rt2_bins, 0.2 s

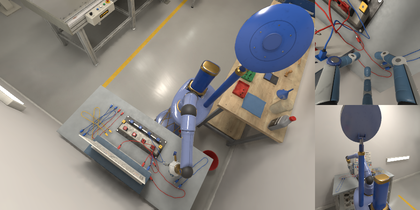R 576 125 206, 4 -22 -97, -13 97 -22, 41, tips 0 -28 147, 24 14 147, -25 14 146. Base. Camera 661 -23 1315, -35 -15 -92, -54 84 7

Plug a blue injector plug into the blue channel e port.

0 132 161 122 108 121 166 182 128 128 128 128 128 128 128 128 128 128 128 128
